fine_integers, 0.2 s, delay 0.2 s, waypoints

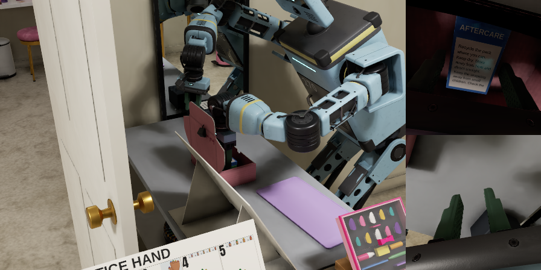R 559 -114 163, 2 -14 -99, 79 -61 10, 29. L 525 100 46, 0 0 -100, 13 -99 0, 70. Base. Camera 1030 1490 875, -27 -85 -44, -95 32 -3
55935,-11414,16346,27016,13154,-639,2880,52478,9953,4608,31338,2078,48,7005,0,0,0

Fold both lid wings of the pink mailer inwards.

55937,-11415,16351,27106,13043,-603,2880,52297,9934,7203,31347,2122,39,7005,-86,1,-1
